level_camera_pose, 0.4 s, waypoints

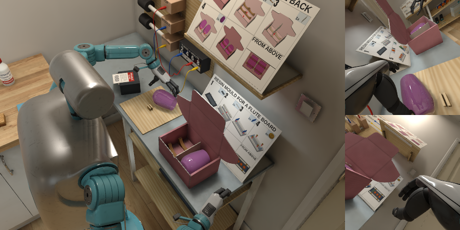R 207 1068 539, 53 64 55, 45 -77 46, 32, tips 15 23 124, 21 70 125, 4 70 125. L -28 1082 1137, 1 100 -1, -86 1 50, 96, tips 15 29 113, 21 -122 114, 4 -123 114. Base. Camera 1204, 1 74 67, 100 -2 0
R552767385553564555545423546032t500500500i500500500m500500500 L493770534501600499414501550096t500500500i500500500m500500500 B500500500

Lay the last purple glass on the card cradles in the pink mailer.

L494771535500600500414500551096t500500499m500501500 B499500500
